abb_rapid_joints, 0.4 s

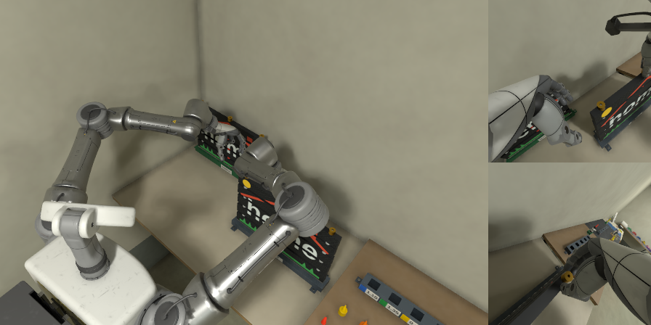R joints 118 49 -110 103 96 -95 143, 666 -212 330, 0 0 -100, 26 -97 0, 26, tips 15 30 134, 26 72 135, 6 71 135, -11 44 68. L joints 97 56 -76 103 85 -56 59, 703 56 379, -9 -24 -97, -94 34 0, 68, tips 12 -9 134, 26 -93 136, 7 -93 136, -11 -44 71. Torso joints 702. Base. Camera -131 -519 1270, 62 39 -68, 56 -83 4
T_ROB_R: MoveAbsJ [117.7,49.3,-109.7,103.3,95.9,-94.7,142.6], vmax, fine, tool0;
T_ROB_R: g_MoveTo 25.7;
T_ROB_R: Set_thumb [15.2,29.7,133.8];
T_ROB_R: Set_index [25.9,72.0,135.4];
T_ROB_R: Set_middle [6.3,71.1,135.0];
T_ROB_R: Set_ring [-10.9,43.5,68.3];
T_ROB_L: MoveAbsJ [96.7,56.1,-76.2,103.1,84.7,-56.2,58.9], vmax, fine, tool0;
T_ROB_L: g_MoveTo 68.4;
T_ROB_L: Set_thumb [11.7,-8.7,134.2];
T_ROB_L: Set_index [25.6,-93.1,135.7];
T_ROB_L: Set_middle [6.7,-93.4,135.5];
T_ROB_L: Set_ring [-10.8,-43.9,70.7];
Set_torso [702.2];
Set_base [0.0,0.0,0.0];

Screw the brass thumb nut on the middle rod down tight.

T_ROB_R: MoveAbsJ [114.8,65.2,-108.8,118.9,71.8,-68.9,101.5], vmax, fine, tool0;
T_ROB_R: g_MoveTo 26.0;
T_ROB_R: Set_thumb [15.7,30.0,133.9];
T_ROB_R: Set_index [25.9,72.1,135.4];
T_ROB_R: Set_middle [6.3,71.9,135.1];
T_ROB_R: Set_ring [-10.9,43.6,70.7];
T_ROB_L: MoveAbsJ [96.7,56.0,-76.2,103.0,84.7,-56.2,58.8], vmax, fine, tool0;
T_ROB_L: g_MoveTo 68.7;
T_ROB_L: Set_thumb [11.1,-8.6,134.2];
T_ROB_L: Set_index [25.6,-93.3,135.7];
T_ROB_L: Set_middle [6.6,-93.6,135.5];
T_ROB_L: Set_ring [-10.9,-44.2,70.3];
